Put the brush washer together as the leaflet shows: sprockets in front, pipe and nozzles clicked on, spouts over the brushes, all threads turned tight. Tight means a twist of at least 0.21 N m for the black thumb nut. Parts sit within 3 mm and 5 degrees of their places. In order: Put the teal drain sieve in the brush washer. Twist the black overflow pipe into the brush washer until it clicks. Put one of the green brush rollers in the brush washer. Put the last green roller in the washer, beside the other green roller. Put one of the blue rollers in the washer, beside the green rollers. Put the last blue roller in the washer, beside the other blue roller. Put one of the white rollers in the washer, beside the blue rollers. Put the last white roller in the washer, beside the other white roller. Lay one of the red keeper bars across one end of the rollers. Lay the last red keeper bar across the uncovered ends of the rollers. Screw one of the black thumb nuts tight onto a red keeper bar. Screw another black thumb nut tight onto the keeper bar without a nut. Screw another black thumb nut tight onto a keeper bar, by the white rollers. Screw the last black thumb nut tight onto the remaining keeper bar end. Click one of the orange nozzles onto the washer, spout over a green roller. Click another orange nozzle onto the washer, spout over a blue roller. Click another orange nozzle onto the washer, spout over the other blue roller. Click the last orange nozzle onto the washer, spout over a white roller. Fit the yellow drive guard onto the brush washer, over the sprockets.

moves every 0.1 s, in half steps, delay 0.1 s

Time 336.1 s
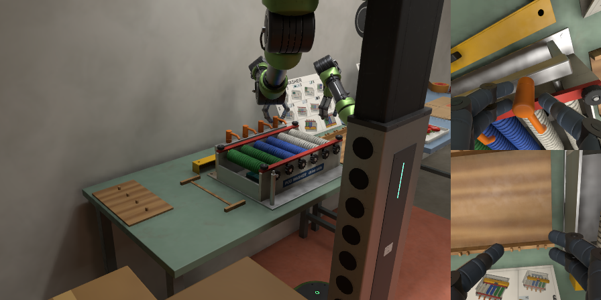C523 R613639681500600500424500434053t500465645i512535647m488535647e625625597 L552641675501597475598503518029t500524645i512477646m488477646e538590599

L493422495504490502500
L484396491508482501500
L464374488514470504500t500501500
L442362488515460505500
L413368488515452505500
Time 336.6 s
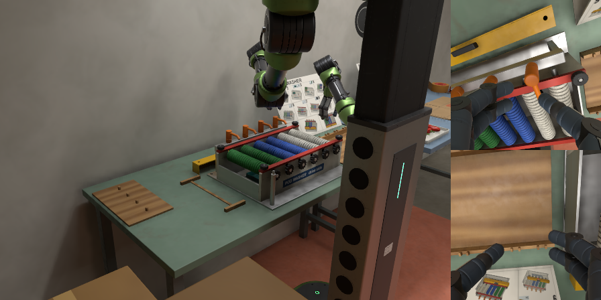C523 R613639681500600500424500434053t500465645i512535647m488535647e625625597 L548621674503598481595503532030t500524645i512477646m488477646e536593597

L387386489513448506500
L363418489509444504500
L347446489507442503500
L338478485507440503500
L334502479507438503500
